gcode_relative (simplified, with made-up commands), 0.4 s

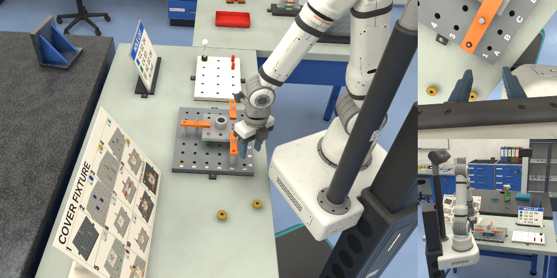R 176 267 960, 1 0 -100, 17 -99 0, 47. Base. Camera -497 773 1816, 63 -34 -70, -44 -90 4

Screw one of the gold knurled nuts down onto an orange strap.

G91 G1 X-92.6 Y25.6 Z-37.9 A-0.3 B-0.1 C15.9 S46.5
